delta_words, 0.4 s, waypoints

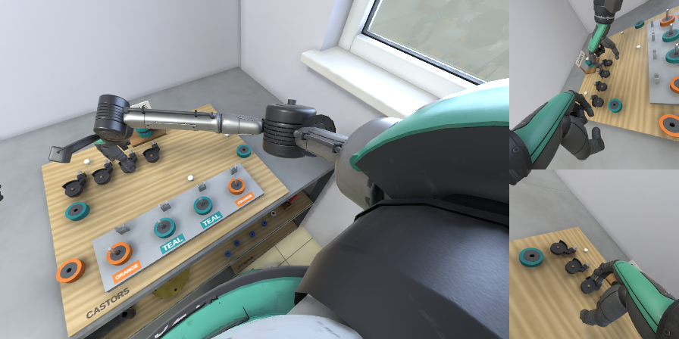R -346 454 339, 0 100 -1, -82 1 57, 62, tips 15 8 124, 24 85 126, 6 85 126, -10 40 65, -22 39 60. L -515 399 155, 1 100 -1, -26 0 -97, 12, tips 17 -28 107, 17 -66 108, 7 -44 74, -10 -40 66, -22 -39 59. Base. Camera 554, 4 81 58, 100 -5 0

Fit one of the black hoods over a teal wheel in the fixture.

R left 30 down 39 away 36 cw 1 close 1t500500500i500500500m500500500r500500501l500500500 L right 0 close 1t500501500i501500500m500500500r500500500l500500500 B500500500
